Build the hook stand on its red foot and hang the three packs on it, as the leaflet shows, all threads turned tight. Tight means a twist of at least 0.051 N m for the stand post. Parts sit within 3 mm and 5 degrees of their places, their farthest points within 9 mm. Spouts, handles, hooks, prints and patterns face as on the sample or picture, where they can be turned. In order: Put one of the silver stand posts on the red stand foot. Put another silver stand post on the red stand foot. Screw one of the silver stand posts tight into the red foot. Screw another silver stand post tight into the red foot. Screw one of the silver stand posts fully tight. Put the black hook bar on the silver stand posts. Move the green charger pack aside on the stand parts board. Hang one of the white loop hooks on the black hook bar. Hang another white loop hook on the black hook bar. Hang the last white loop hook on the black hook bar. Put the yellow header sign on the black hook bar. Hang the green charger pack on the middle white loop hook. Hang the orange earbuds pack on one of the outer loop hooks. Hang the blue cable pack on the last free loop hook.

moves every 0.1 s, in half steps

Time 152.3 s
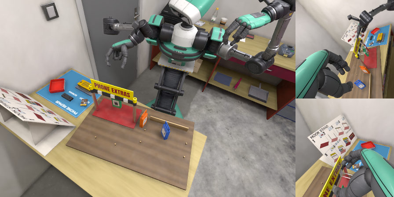C548 R474612404485572432404504526055t515511624i524582625m506581625r490540566l479539560e456605491 L597571401474596496594527521024t515473625i524434626m506434625r490460566l479461560e664606419

hold
hold
L500496502
B501500500
B505500500
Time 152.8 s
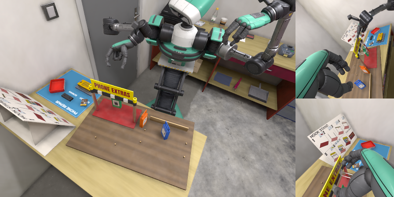C548 R474612404485572432404505526055t515511624i524582625m506581625r490540566l479539560e456606490 L596571400474596495594527521024t515473625i524434626m506434625r490460566l479461560e663607418

B511500500
B518500500
B524500500
B529499500
B534499500
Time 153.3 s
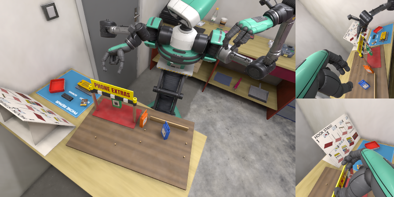C548 R471612393485572432404505526055t515511624i524582625m506581625r490540566l479539560e452606481 L593572389474596495594527521024t515473625i524434626m506434625r490460566l479461560e660607409

B537500500
B540500500
B540500500
R500500498 B540500500
B539500500
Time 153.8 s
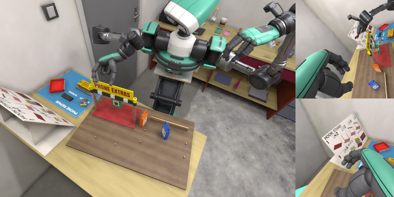C548 R464612373485572432404505526055t515511624i524582625m506581625r490540566l479539560e446606462 L586572369474596496594526521024t515473625i524434626m506434625r490460566l479461560e654607390

B537499500
B532499500
B527500500
B521500500
B515500500
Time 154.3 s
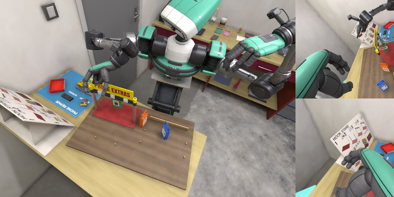C548 R459613359485572432404505526055t515511624i524582625m506581625r490540566l479539560e441606447 L581572355474596496594526521024t515473625i524434626m506434625r490460566l479461560e648607375

B508500500
hold
hold
hold
hold
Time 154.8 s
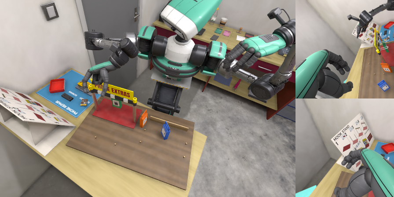C548 R459612359485572432404505526055t515511624i524582625m506581625r490540566l479539560e440606445 L581571355474596495594527521024t515473625i524434626m506434625r490460566l479461560e648607373

hold
hold
hold
hold
hold
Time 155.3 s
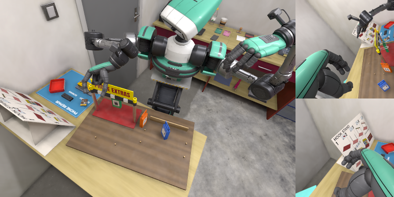C548 R459612359485572432404505526055t515511624i524582625m506581625r490540566l479539560e440606445 L581572355474596495594527521024t515473625i524434626m506434625r490460566l479461560e648607373

R509498513500486500500t500495500i500506500m500506500
R517498523500472500500t500494500i500507500m500507500
R523498532502458499500i500505500
R528498538502448499500
R530498536502442499500
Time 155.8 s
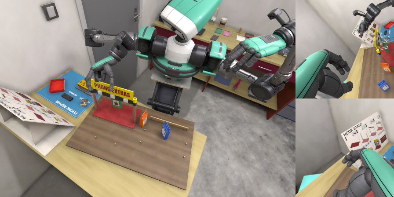C548 R466612365508573432400505494068t515506624i524588625m506588625r490540566l479539560e437608457 L581572355474596496594527521024t515473625i524434626m506434625r490460566l479461560e648607373

R532496528502440500500
R533496516502438500500
R535498508502438500500
R534500502502438500500
R533500498502440500500
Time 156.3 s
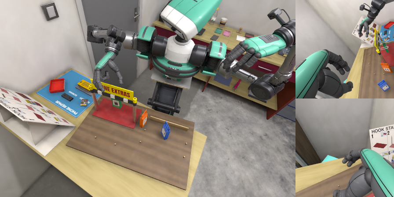C548 R476612369541574447418505443068t515505624i524588625m506588625r490540566l479539560e435611474 L581572355474596496594527521024t515473625i524434626m506434625r490460566l479461560e648607373

R532498493502440500500
R535498490502438500500
R536500486502438500500
R539502483501440502500e499498471
R544502482501440502500e500496459
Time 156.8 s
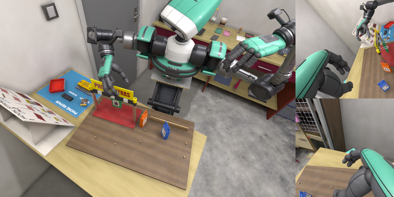C548 R486612367561576478459506409068t515505624i524588625m506588625r490540566l479539560e435612472 L581571355474596495594526521024t515473625i524434626m506434625r490460566l479461560e648606373

R545502482501440502500e500496451
R547508485500440502500
R549508485499440504500
R551508486499440504500
R550512489499440504500
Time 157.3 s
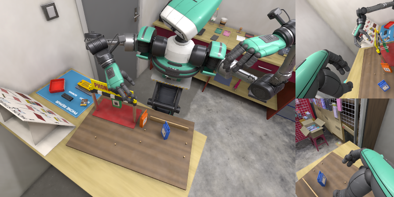C548 R499614365562577512512506401068t515505624i524588625m506588625r490540566l479539560e436613456 L581571355474596495594526521024t515473625i524434626m506434625r490460566l479461560e648607373

R547516493500440502500
R544520496500440502500
R542524498499440504500
R537526499497440503500
R533528502498438501500e537506433
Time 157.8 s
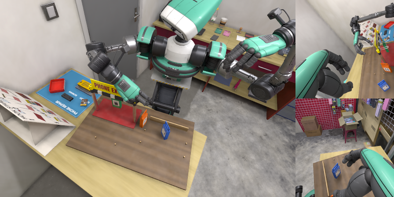C548 R509620365545579541562506422068t515505624i524588625m506588625r490540566l479539560e443616436 L581572355474596495594526521024t515473625i524434626m506434625r490460566l479461560e648607373

R528532503498440501500
R526532504497440503500
R524536504499440504500
R523536506497440503500
R521538505498440501500
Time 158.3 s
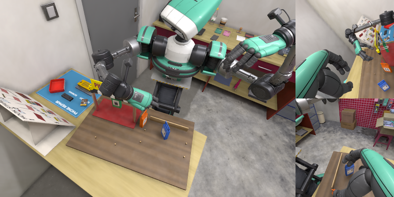C548 R514628367516581557593506465068t515505624i524588625m506588625r490540566l479539560e455618420 L581572355474596495594526521024t515473625i524434626m506434625r490460566l479461560e648606373

R519538507498440501500
R519538509498440501500e552498455
R519538509496438501500e551490461
R517538508496438501500e547478468
R516538510496440501500e541460475
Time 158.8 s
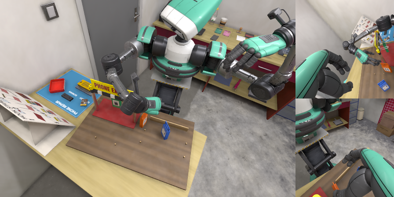C548 R517639369484582555598506519068t515505624i524588625m506588625r490540566l479539560e468617409 L581572355474596495594526521024t515473625i524434626m506434625r490460566l479461560e648606373

R514540510496440501500e543446477
R512542511496440501500e546440478
R512544511496440501500e547450483
R511548513496440499500e545464484
R511552513496440499500e541482485
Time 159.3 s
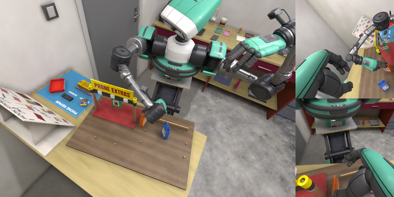C548 R519651371459583537575508566068t515505624i524588625m506588625r490540566l479539560e480604405 L581572355474596495594527521024t515473625i524434626m506434625r490460566l479461560e648606373

R507554512498444500500e532500487
R505550512499450498500e521510491
R500542510499464498500e507512496
R498526508498478500500
R497514503500490500500
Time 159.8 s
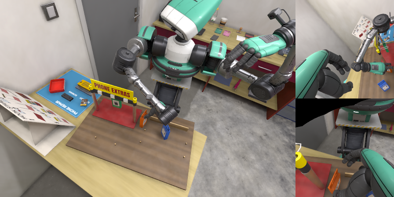C548 R519661373450584520549508587068t515505624i524588625m506588625r490540566l479539560e484606403 L581571355474596496594527521024t515473625i524434626m506434625r490460566l479461560e648606373

R500504502500496500500
hold
hold
R492516500
R481534502
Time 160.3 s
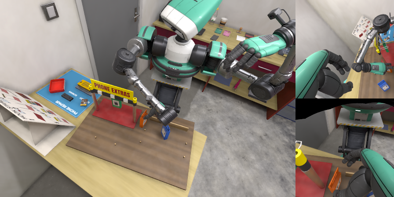C548 R518664373450584520548508587068t515505624i524588625m506588625r490540566l479539560e484606403 L581571355474596495594527521024t515473625i524434626m506434625r490460566l479461560e648606373

R478548505
R480548507
R484544506e491512502
R486534505
R493518502
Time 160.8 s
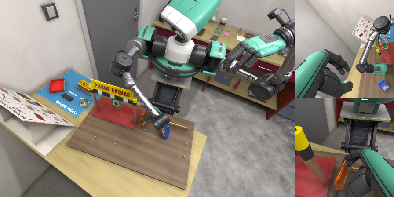C548 R514674374450584520548508587068t515505624i524588625m506588625r490540566l479539560e481611403 L581572355474596495594527521024t515473625i524434626m506434625r490460566l479461560e648607373

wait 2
Rt500503500i500497500m500497500
Rt500506500i500495500m500495500
Ri500495500
Rt500505500i500495500m500495500
Rt500504500i500495500m501495500
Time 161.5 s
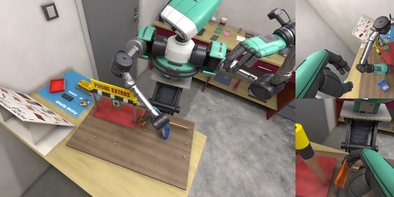C548 R514675374450584520548508587057t515511624i524582625m506583625r490540566l479539560e481611403 L581572355474596495594527521024t515473625i524434626m506434625r490460566l479461560e648606373

Rt500504500i500495500m501495500
Rt500504500i500495500m500495500
Rt500499500i500495500m500495500
Rt500502500i500499500m500499500
Rt501507499i500499499m500499499r500500499l500500499
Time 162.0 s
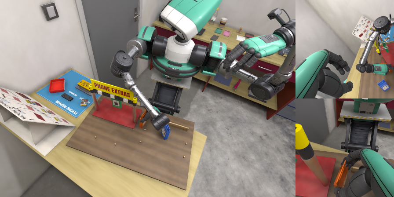C548 R514675374450584520548508587050t515512625i524577626m507577626r490540566l479539560e481611403 L581572355474596495594527521024t515473625i524434626m506434625r490460566l479461560e648606373

Rt501513499i499497500m500498499r500500497l501500497
Rt501513499i499495500m500495499
Ri499493500m500493499r500500497l501501497
Ri500492499r500500497l501500497
Rr500500497l500500498
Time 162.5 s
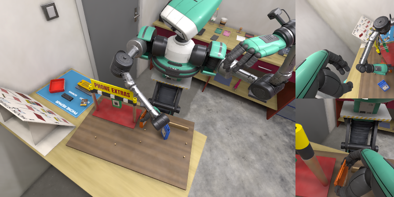C548 R514675374450584520548508587048t515515625i524577626m507578625r490540562l479540556e481611403 L581572355474596495594527521024t515473625i524434626m506434625r490460566l479461560e648606373

Rr500500497l500500498
hold
R500496502t500513498i499494499r500501497l500501498
R500482502
R500464500
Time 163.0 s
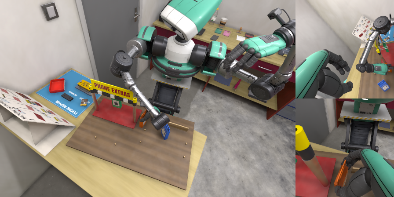C548 R514674374450584520548508587047t515515624i524577626m507577625r490540558l479540553e481611403 L581572355474596496594527521024t515473625i524434626m506434625r490460566l479461560e648607373

R500452500t501512498r499501499l500501499
R500448500502502500500
R500458500
R500470500r500501499l500501499
R500486502500500500500
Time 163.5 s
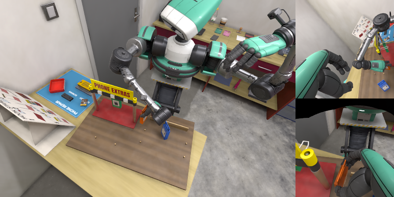C548 R514663374450584521549507587047t514515624i524577626m507577625r490541557l478542552e480607404 L581571355474596495594527521024t515473625i524434626m506434625r490460566l479461560e648606373

hold
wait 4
R502500500
hold
hold
hold
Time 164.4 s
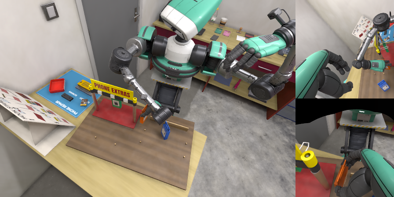C548 R514662374450584521549507587047t514515624i524577626m507577625r490542556l478542551e480606404 L581572355474596495594527521024t515473625i524434626m506434625r490460566l479461560e648606373

B497499500
B489496500
B477492500
B465488500
B455484500
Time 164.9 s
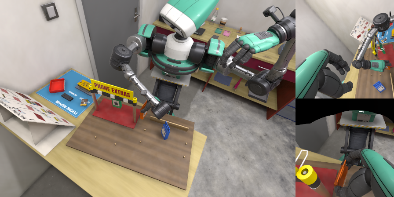C548 R514663384450584521549507587047t514515624i524577626m507577625r490542556l478542551e480607413 L581572364474596496594526521024t515473625i524434626m506434625r490460566l479461560e648607382

B446481500
B440479500
B437478500
R500500502 B438478501
B440479501
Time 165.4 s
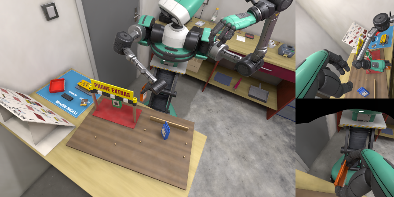C548 R513662419450584521549507587047t514515624i524577626m507577625r490542556l478542551e479607445 L580571400474596495594527521024t515473625i524434626m506434625r490460566l479461560e647606414

B444481500
B451483500
B461486500
B472490500
B484494500
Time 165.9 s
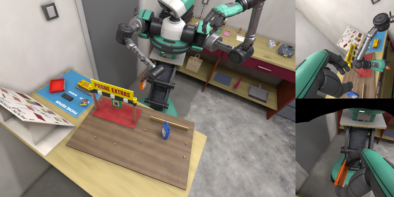C548 R512662442450584520549508587047t514515624i524577626m507577625r490542556l478542551e478607470 L580571423474596495594527521024t515473625i524434626m506434625r490460566l479461560e646607439

hold
Rt502512499r500501500
hold
hold
hold
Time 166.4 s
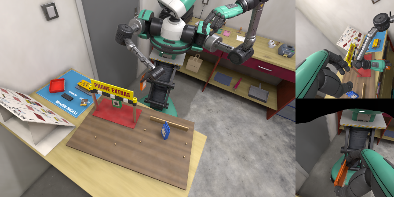C548 R512663441450584521549507587047t515515624i524577626m507577625r490543556l478542551e478607471 L580572421474596496594526522024t515473625i524434626m506434625r490460566l479461560e646607440

hold
hold
hold
hold
hold
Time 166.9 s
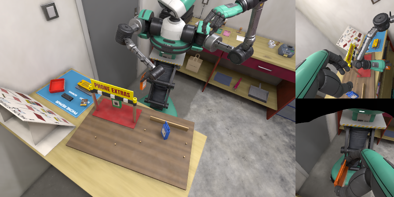C548 R512663441450584521548507587047t515515624i524577626m507577625r490543556l478542551e478607471 L580572422474596496594526522024t515473625i524434626m506434625r490460566l479461560e646607440

R483502504500514500500
R464506506500528500500e467490519
R449508506500542500500e457486523
R443508505500552500500e447492531
R441510504500558500500e440504537
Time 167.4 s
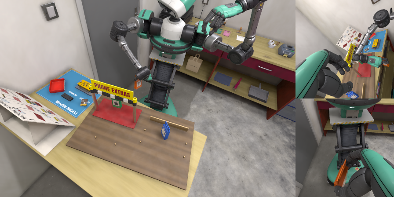C548 R502664443459584536574507567047t515515624i524577626m507577625r490543556l478542551e470605476 L580572422474596495594527522024t515473625i524434626m506434625r490460566l479461560e646607440

R446510501498560500500
R453508499498560500500
R460508496500560500500
R464504495500560500500
R466504494500560500500
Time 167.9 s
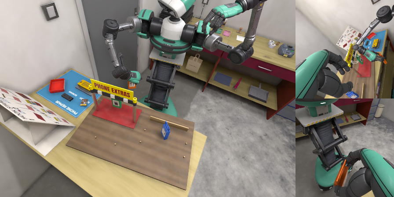C548 R492666443483584552598508519047t515515624i524577626m507577625r490543556l478542551e456608486 L580572422474596495594527522024t515473625i524434626m506434625r490460566l479461560e646606441

R470504495498560500500
R472504495498560500500t500512498e456498553
R474504496498560500500
R474504496500560500500
R474502496500560500500
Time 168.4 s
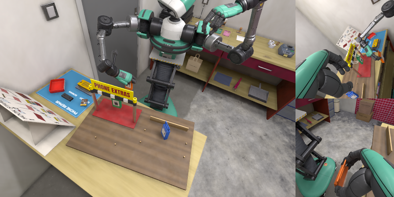C548 R486668441513584553594508465047t515515624i524577625m507577625r490543556l478542551e444609500 L580571422474596495594527522024t515473625i524434626m506434625r490460566l479461560e646606440

R476502496498560500500
R478502497498560500500
R478502497500560500500
R479500495500560500500
R481500495498560500500
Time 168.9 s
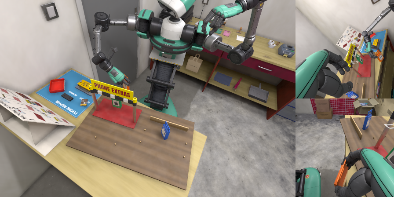C548 R482668439538584539562508422047t515515624i524577625m507577625r490543556l478542551e436610517 L580571422474596495594527522024t515473625i524434626m506434625r490460566l479461560e646607440

R479500495498560500500e483498570
R479500493498560500500e486494565
R480498491500562500500
R480500491500560500500
R479498487498560500500
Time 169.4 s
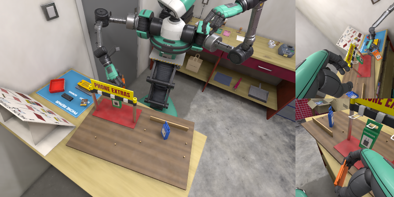C548 R477668436553584513513507401047t515515624i524577625m507577625r490543556l478542551e433611534 L580571422474596495594527522024t515473625i524434626m506434625r490460566l479461560e646607440

R477498484498560500500
R474496479500560500500e497508530
R473494475500560500500e500512518 Le498500501
R474494471500562500500e501506506
R476494472500562500500e499498494
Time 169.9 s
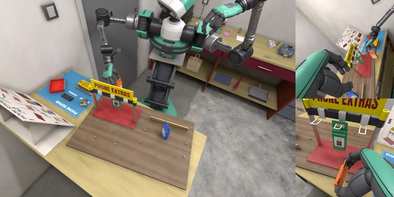C548 R471668429552584484460507409047t515515624i524577625m507577625r490543556l478542551e433613540 L580572422474596495594526522024t515473625i524434626m506434625r490460566l479461560e646607440

R480494473500562500500
R481494475500562500500
R483490475498562500500
R485490476498562500500
R487490478498562500500
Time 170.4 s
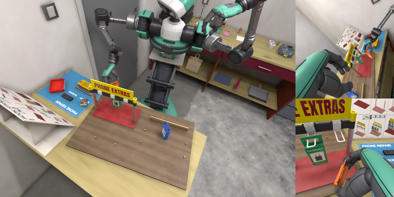C548 R465666422536584459418507443047t515515624i524577625m507577625r490543556l478542551e433610534 L580571422474596495594526522024t515473625i524434626m506434625r490460566l479461560e646607440

R487490478500562500500
R489488479500562500500
R489484479500560500500
R490478481500560500500e524472426
R492474484500560500500e531472423
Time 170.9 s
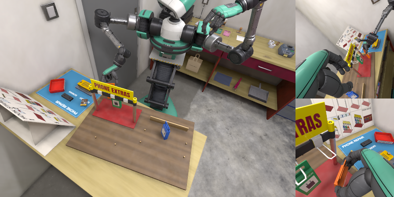C548 R461662416510584447400507493047t515515624i524577625m507577625r490543556l478542551e437605516 L579571422474596495594526522024t515473625i524434626m506434625r490460566l479461560e646607440

R492470484500556500500e531476431
R493476486500550498500e531484440
R494480484500536500500
R495492486500522500500
R498496493500512500500
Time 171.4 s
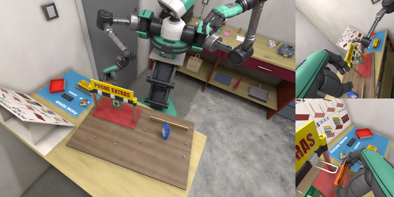C548 R459657412492584447404507527047t515515624i524577625m507577625r490543556l478542551e444601502 L580572422474596495594527522024t515473625i524434626m506434625r490460566l479461560e646607440

hold
R500498500
hold
R499500498
R496502491500502498500
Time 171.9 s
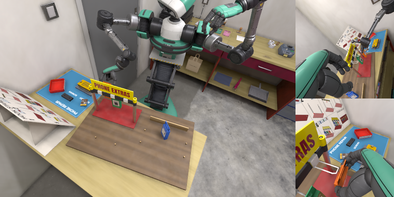C548 R458657412491584447404507528047t515515624i524577625m507577625r490543556l478542551e445601501 L580571422474596495594527522024t515473625i524434626m506434625r490460566l479461560e646606440

R492504484501504496500
R491506477
R492506475
R492506475
R492502475
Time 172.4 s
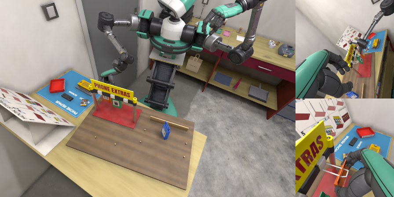C548 R456659406491585447405509530047t515515624i524577625m507577625r490543556l478542551e447602498 L580572422474596495594526522024t515473625i524434626m506434625r490460566l479461560e646606440

R491502477
R493502480
R495502486
hold
hold
hold
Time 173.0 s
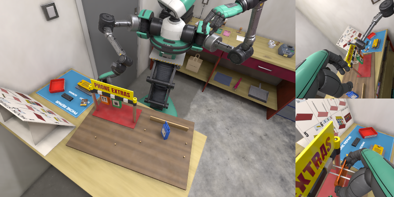C548 R455659402491584447405509530047t515515624i524577625m507577625r490543556l478542551e449603495 L580571422474596495594527522024t515473625i524434626m506434625r490460566l479461560e646606440

hold
R502500500
R504502499
hold
Rt500509499i500496499m499495498
Rt500503500i500499500m500498500
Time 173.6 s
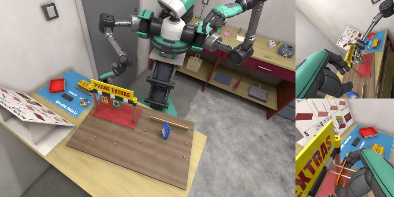C548 R455660402491584447405509530048t515515624i524577625m507577625r490543556l478542551e449604495 L580572422474596495594527522024t515473625i524434626m506434625r490460566l479461560e646606440

Rt500499500i500501500m500501500
Rt500499500i500501500m500501500
Rt500498500i500502500m500502500
Rt500498500i500502500m500503500
Rt500498500i500502500
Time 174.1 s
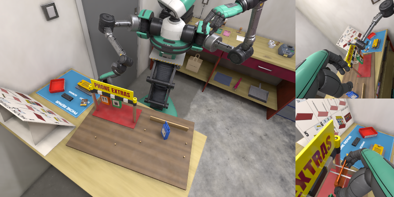C548 R455660402491584447405509530053t515512624i524579625m507580625r490543556l478542551e449603495 L580572422474596495594527522024t515473625i524434626m506434625r490460566l479461560e646606440

Rt500499500i500503500m500502500r500499502l500499502
Ri500502500r500497504l500499503
Rt500501500r500498506l501498505
Rr500499504l500499503
Rl501498503
